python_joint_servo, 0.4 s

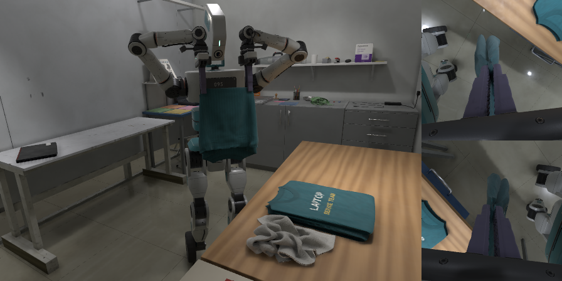R joints 148 34 -103 112 -47 91 164, 330 -114 421, 14 0 -99, -99 0 -14, 7. L joints 128 34 -80 112 124 -104 -6, 329 114 420, 15 1 -99, 99 -1 14, 7. Torso joints 396. Base. Camera 1604 -322 554, -94 17 -28, 19 98 -4
right.servo_j([2.578, 0.588, -1.797, 1.948, -0.812, 1.585, 2.855])
right.gripper.move(0.007)
left.servo_j([2.234, 0.593, -1.398, 1.954, 2.157, -1.820, -0.104])
left.gripper.move(0.007)
torso.move(0.396)
base.move(0.000, 0.000, 0.000)

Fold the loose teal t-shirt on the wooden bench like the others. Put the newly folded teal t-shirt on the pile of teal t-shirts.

right.servo_j([2.579, 0.586, -1.797, 1.947, -0.811, 1.586, 2.857])
left.servo_j([2.234, 0.593, -1.397, 1.952, 2.157, -1.821, -0.104])
left.gripper.move(0.004)
base.move(0.000, 0.000, -0.220)
